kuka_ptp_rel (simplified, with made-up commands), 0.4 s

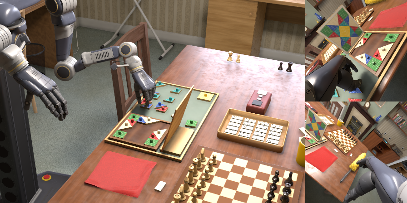R joints 96 67 -38 111 81 -108 -1, 324 -449 362, 0 0 -100, 100 0 0, 96, tips 15 -12 123, 21 106 124, 4 106 125, -13 107 122, -28 104 102. L joints -20 5 25 104 21 -78 -37, 450 154 61, 0 -1 -100, -84 54 -1, 13, tips 15 -27 125, 15 -67 125, 6 -43 72, -10 -41 65, -21 -39 59. Torso joints 585. Base. Camera 873 -1413 1024, -20 84 -51, 97 25 2

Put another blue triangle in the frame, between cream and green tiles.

R: PTP_REL {A1 0.02, A2 -0.02, A3 0.00, A4 -0.04, A5 -0.01, A6 0.01, A7 -0.06}
L: PTP_REL {A1 3.37, A2 -0.17, A3 2.76, A4 -1.50, A5 -1.10, A6 2.45, A7 1.43}
L: GRIP(12.7)
L: SET_middle({middle_x 0.1, middle_y -0.9, middle_z 1.2})
